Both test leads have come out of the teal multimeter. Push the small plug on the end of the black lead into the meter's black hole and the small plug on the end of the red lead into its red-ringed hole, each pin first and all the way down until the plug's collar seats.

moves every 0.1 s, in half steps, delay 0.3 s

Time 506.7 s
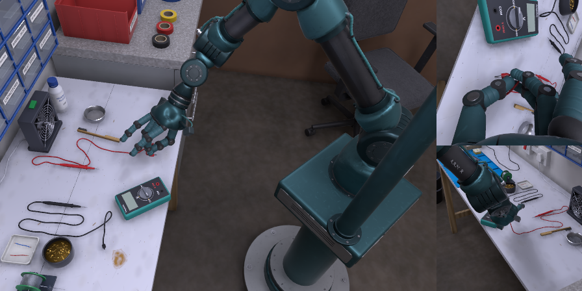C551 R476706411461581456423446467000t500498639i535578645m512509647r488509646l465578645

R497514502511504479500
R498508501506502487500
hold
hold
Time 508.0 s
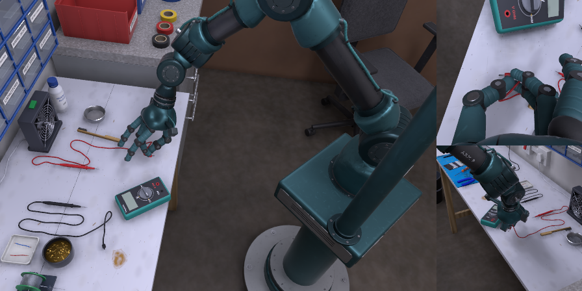C551 R475710413478591465413466465000t500498639i535578645m512510647r488509646l465578645

Rm500506501
Rm500506501
Rm500506501
Rm500506501
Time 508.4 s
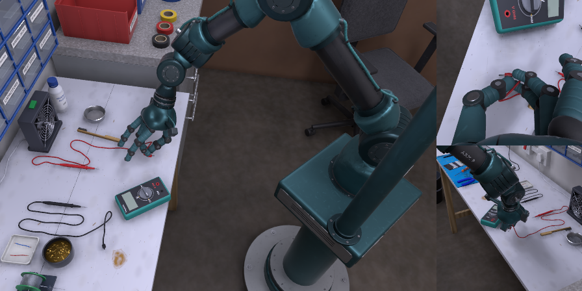C551 R475710413478591465413466465000t500499639i535578645m512514646r488509646l465578645

Rm500506501
Rm500506500
Rm500505500
Rm500506500
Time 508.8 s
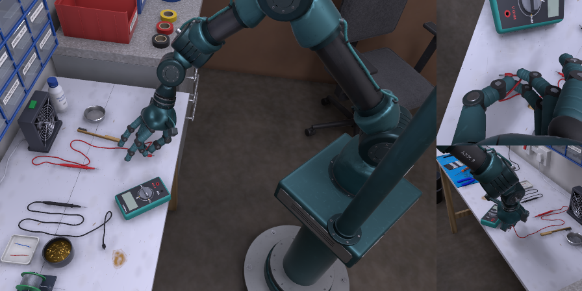C551 R475710413478591465413466465000t500499639i535578645m512520647r488509646l465578645

Rm500506500
R500504500m500506500
R500514500m500506500
R500522500m500506500
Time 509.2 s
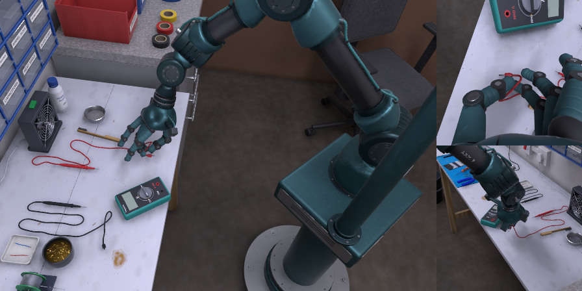C551 R475710413478591465413466465002t500499639i535578645m512528647r488509646l465578645

R500524500m500506500
R500520500m500506500
R500516500m500505500
R500510500
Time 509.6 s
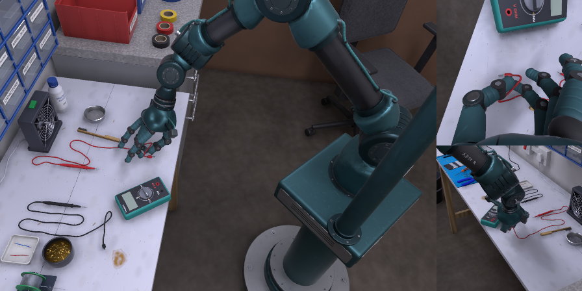C551 R475712413478591465413466465005t500499639i535578645m512535647r488509646l465578645

hold
hold
hold
hold
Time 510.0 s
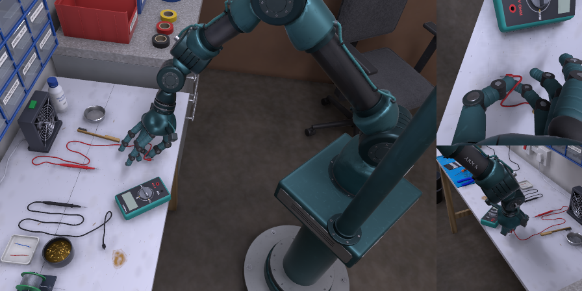C551 R475715413478591465413466465008t500499639i535578645m512540647r488509646l465578645

Rt500490504
hold
Rt500490503
Rt500491502
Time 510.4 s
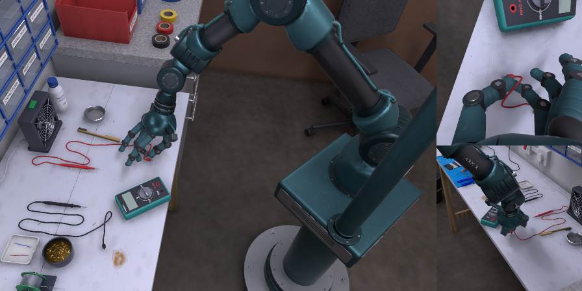C551 R475715413478591465413466465008t500499639i535578645m512540647r488509646l465578645

Rt500491502
Rt500491502
Rt500491501
Rt500493501
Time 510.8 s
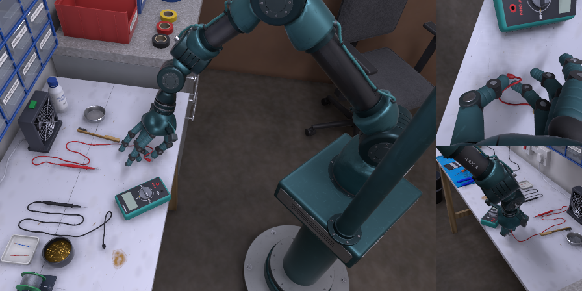C551 R475715413478591465413466465018t500488643i535578645m512540647r488509646l465578645

hold
hold
hold
hold
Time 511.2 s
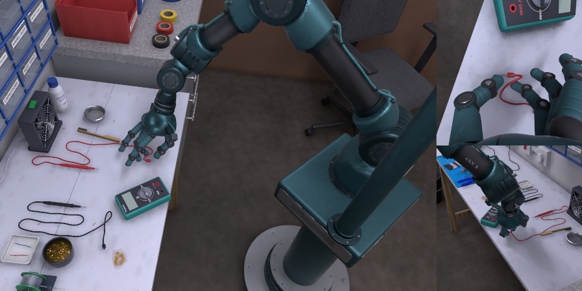C551 R475715413478591465413466465026t500480644i535578645m512540647r488509646l465578645

hold
hold
hold
hold
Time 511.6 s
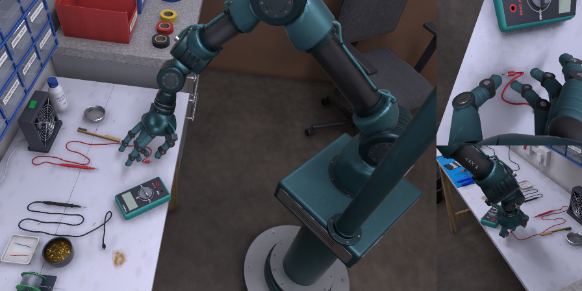C551 R475715413478591465413466465028t500479644i535578645m512540647r488509646l465578645

hold
hold
hold
hold
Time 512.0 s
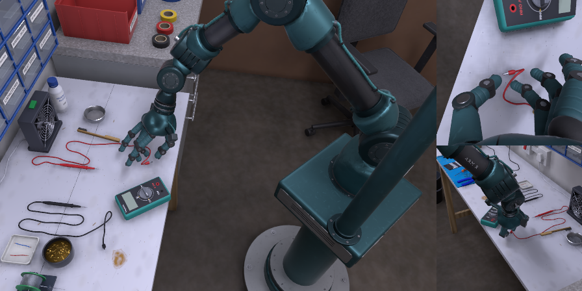C551 R475715413478591465413466465028t500478644i535578645m512540647r488509646l465578645

hold
hold
Rt500501500i500506497m500508500r500503499l500507496
Ri500508496l500508496
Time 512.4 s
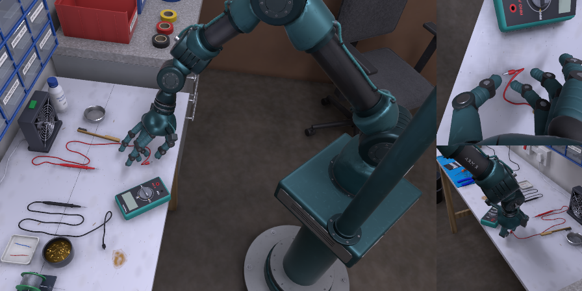C551 R475715413478591465413466465028t500478644i535578645m512540647r488509646l465578645

Ri500508496m500508500r500504500l500508496
Rt500501500i500508496m500508499r500505500l500508496
Ri500508495m500508499r500505501l500508495
Ri500508495m500508499r500505501l500506496
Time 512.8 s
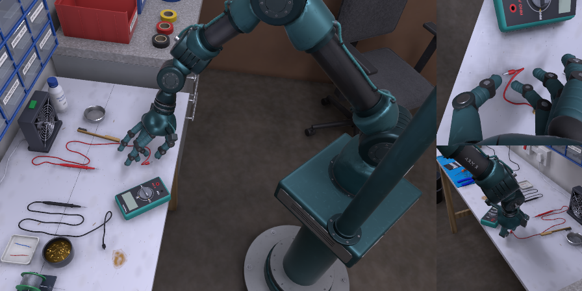C551 R475715413478591465413466465032t500479644i535583642m512547647r488511645l465584642

Ri500507495m500508499r500506501l500505497
Rm500508498l500505496
Rm500508498
Rm500508498l500503498
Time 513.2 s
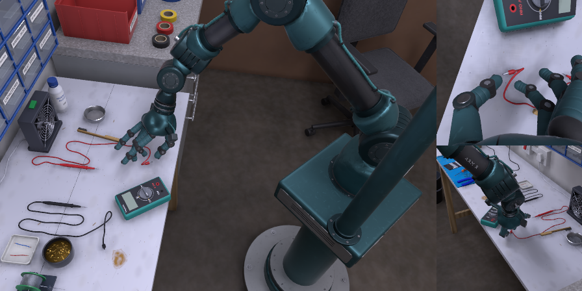C551 R475715413478591465413466465038t500480644i535593637m512556646r488517646l465592637

Rm500508498l500503498
Rm500507498l500503498
Rm500505499l500503498
R500494500m500504499l500503498
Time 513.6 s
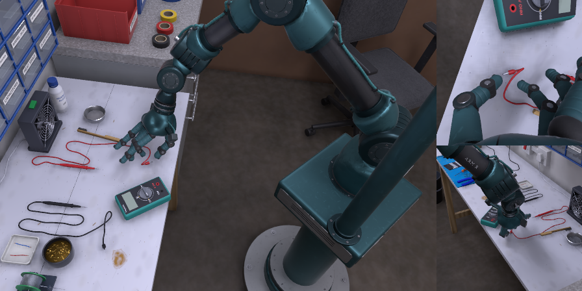C551 R475715413478591465413466465045t500480644i535596634m512565644r488521647l465594636

R500484500m500503500
R500478500503506498500m500503500l500503498
R499482498507514493500m500503500
R498488497513522490500m500503499l500503498
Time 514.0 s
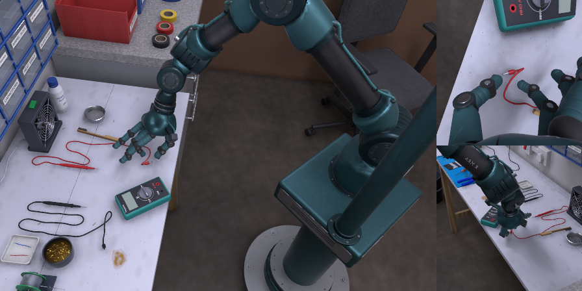C551 R475715413478591465413466465048t500480644i535596634m512571643r488521647l465597634

R497490495517526485500m500503499l500501499
R496490493518530484500m500503499
R493490493518532484500l500503498
R493494493518532484500m500502500l500503498
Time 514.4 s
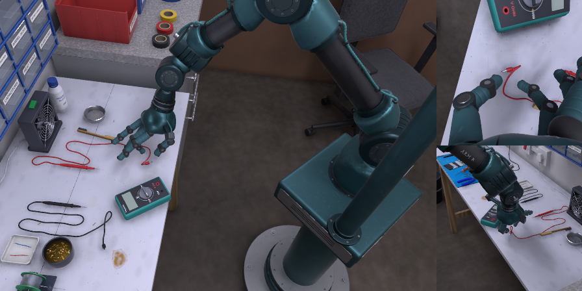C551 R475712413479593471409470471050t500480644i535596634m512575642r488521647l465600632

R490496492518532484500m500502500
R490498492519532481500m500502500
R489500490519532481500m500503499l500502499
R489502490518530484500m500503499
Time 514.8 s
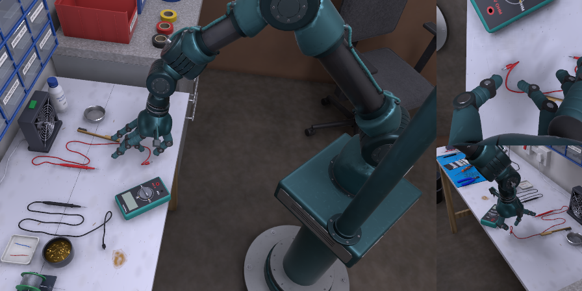C551 R474710412485598487402483489051t500480644i535596634m512578642r488521647l465601631

R488502491518530484500m500503499l500501499
R489502493520532483500l500497503
R490504492520532483500m500502499l500495504
R493504493517528485500m500502499l500498502
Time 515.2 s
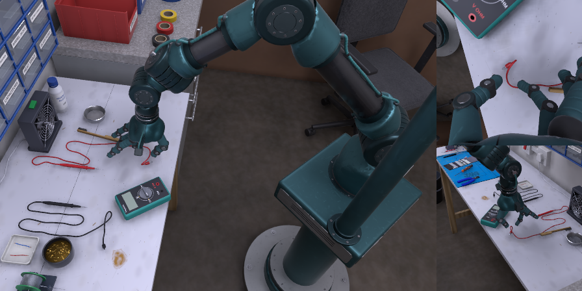C551 R472710411496600503401496512053t500480644i535596634m512582641r488521647l465601630

R494502494513524487500m500502499
R495502496511516491500l500500499
R498500497507508496500m500501500l500501499
Rm500501500l500500499
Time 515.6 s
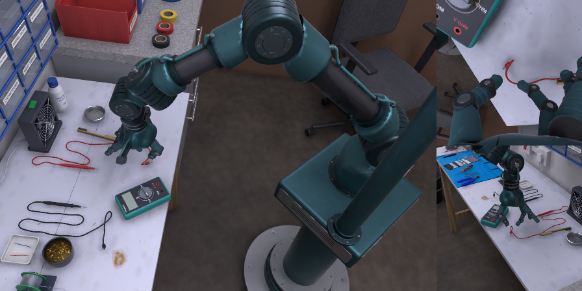C551 R471710410508599513405503530054t500480644i535596634m512584640r488521647l465598633

R500500500500500500500m500501500l500498501
Rm500502499
Rm500505498
R500508500
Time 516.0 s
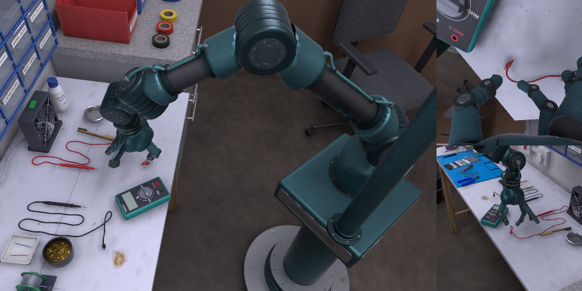C551 R470710409513598518408506538055t500480644i535596634m512586639r488521647l465598632

R502518499m500504498
R502528499m500505498
R502532496m500505497
R501534497m500504498
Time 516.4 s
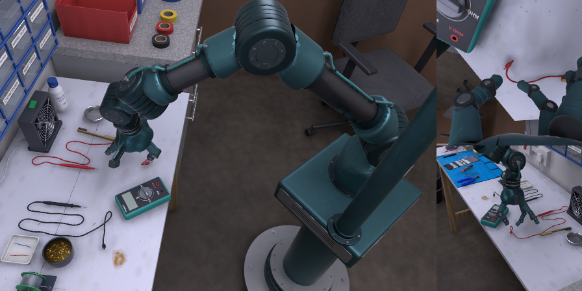C551 R470712409513598517408506538058t500480644i535596634m512590637r488521647l465596634

R502532499
R500524500
R502516499m500501499
R500510500m500502498
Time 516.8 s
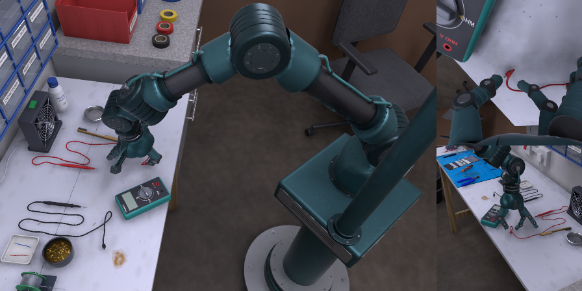C551 R470718408513598517408506538061t500480644i535596634m512597634r488521647l465596634

Rm500503497
Rm500505496
Rt500501500
R500502500
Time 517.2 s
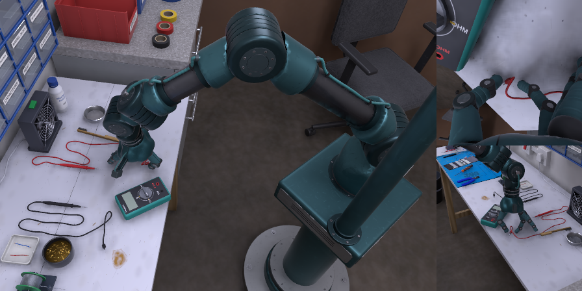C551 R471721408513598517408506538060t500480644i535596634m512596635r488521647l465596634

Rt500502500i500508494m500505495r500490499
Rt500513500m500504496
Rm500504496r500490499
Rm500505495r500490498
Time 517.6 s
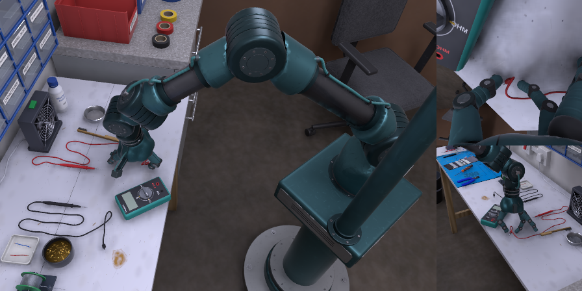C551 R471721408513598517408506538062t500480644i535596634m512601631r488521647l465596634

Ri500502498
hold
hold
Rr500496499
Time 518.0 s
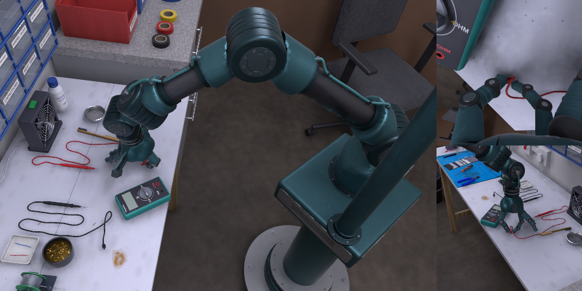C551 R471720408513598517408506538048t500489645i535603629m512602630r488508645l465596634

Rr500495498
Rr500493498
Rr500493497
Rr500492496
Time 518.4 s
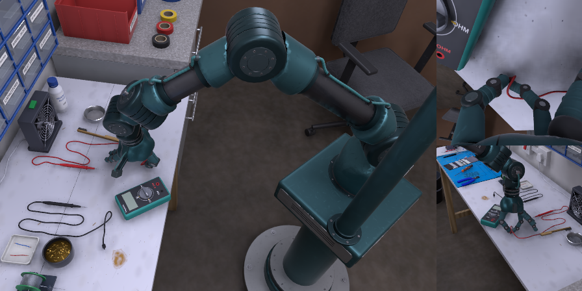C551 R471720408513598517408506538046t500490645i535603628m512603629r488506645l465596634

Rr500492495
Rr500493495
hold
hold
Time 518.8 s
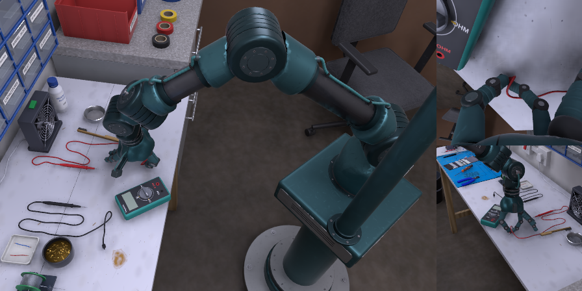C551 R471720408513598517408506538046t500490645i535603628m512603629r488504645l465596634

hold
hold
Rt500493501r500507499l500506495
Rt500485501
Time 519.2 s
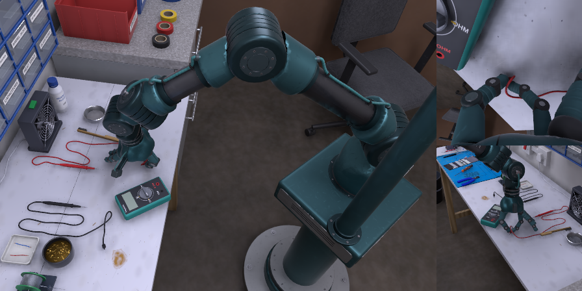C551 R471720408513598517408506538046t500490645i535603628m512603629r488505644l465596634

Rt500485500r500507499
Rt500484501r500509502l500503498
Rt500483500r500505502
Rt500487501r500502502
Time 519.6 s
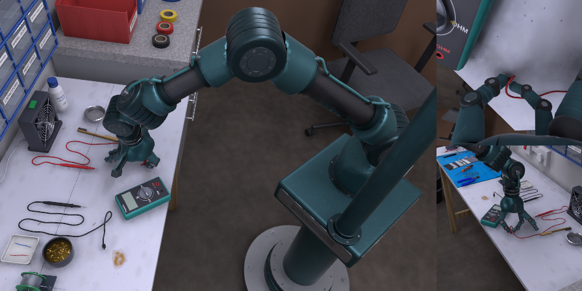C551 R470720408513598517408506538052t500485645i535603628m512603629r488510643l465601630

Rt500493502
Rt500503503
Rt500506502
Rt500505502
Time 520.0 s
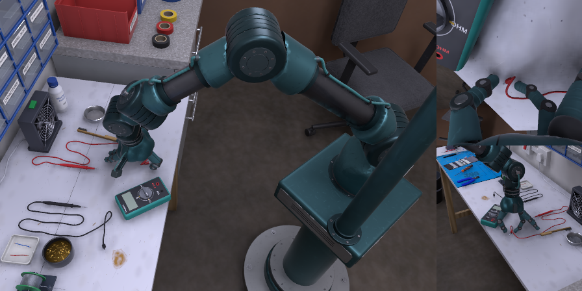C551 R470720408513598517408506538069t500471645i535603628m512603629r488515645l465603628

hold
hold
hold
R499506503495502503500
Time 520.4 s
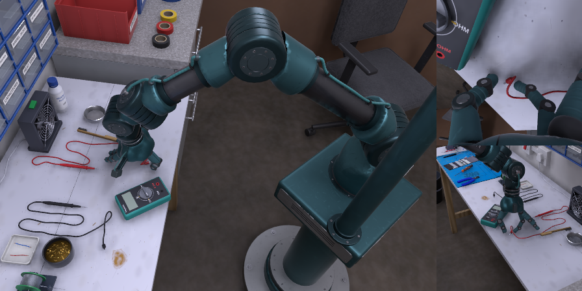C551 R471720408514598517408506538068t500473648i535603628m512603629r488515645l465603628

R499504506486502504500
R497504507480504505500
R497502507476504507500
R498502504479504508500
R499504503483504506500
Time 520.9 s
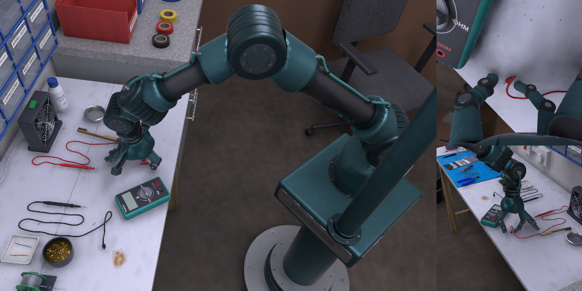C551 R470720409513599511408508538067t500473648i535603628m512603629r488515645l465603628

R498502501489502505500
Rt500502500
R500502500
hold
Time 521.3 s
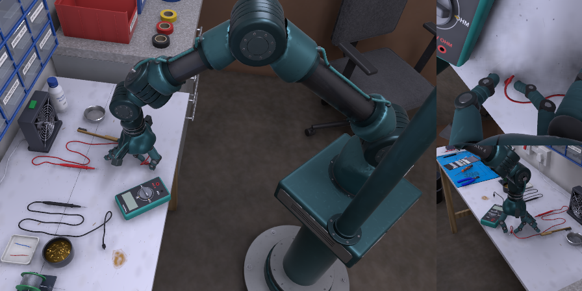C551 R470720409509600498409510539066t500474648i535603628m512603629r488515645l465603628

hold
Rt500520494r500493501
Rt500526491
Rr500492500
hold
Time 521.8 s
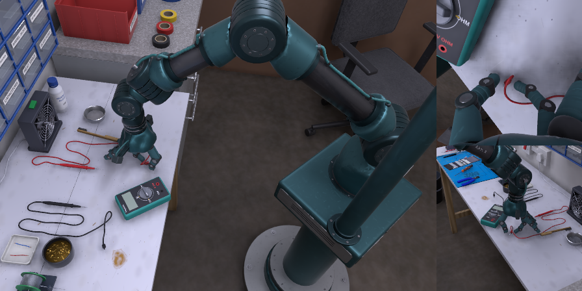C551 R470720409508600496408509539065t500475648i535603628m512603629r488515645l465603628

Rt500511494r500492498
Rr500490497
Rr500488496
Rr500487495
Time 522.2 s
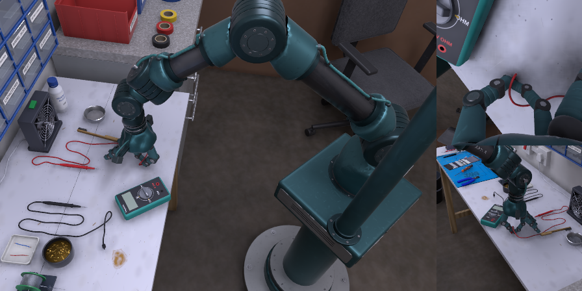C551 R470720409508600496408509539041t500497641i535603628m512603629r488509647l465603628

Rr500486494
Rt500508496r500486493
hold
hold
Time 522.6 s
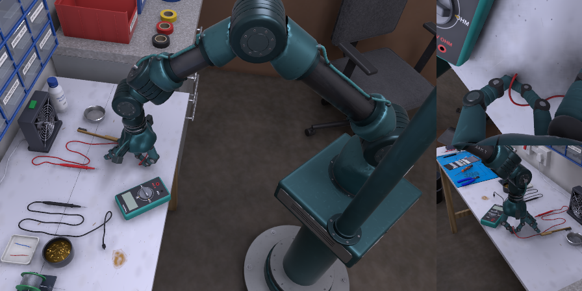C551 R470720409508600497408509539042t500496642i535603628m512603629r488508646l465603628

R500498500
R500496500
hold
hold
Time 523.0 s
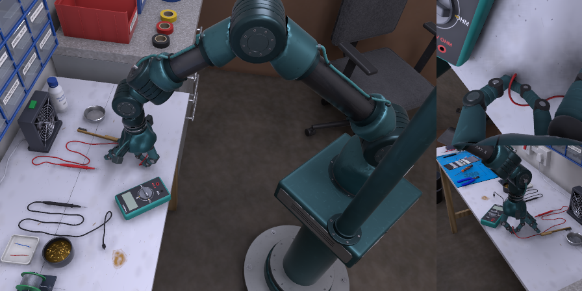C551 R470720409508600496408509539041t500495642i535603628m512603628r488507645l465603628

hold
Rt500484505m500502498r500507499
Rt500477506
Rt500476506r500507499
Rt500491502r500508501
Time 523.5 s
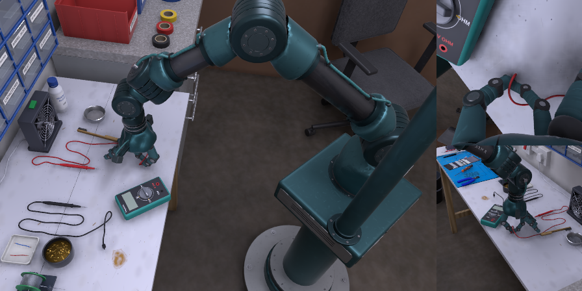C551 R470720409508600496408509539042t500495642i535603628m512603628r488507645l465603628

Rt500504498r500504502
Rt500509497
Rt500509497
hold
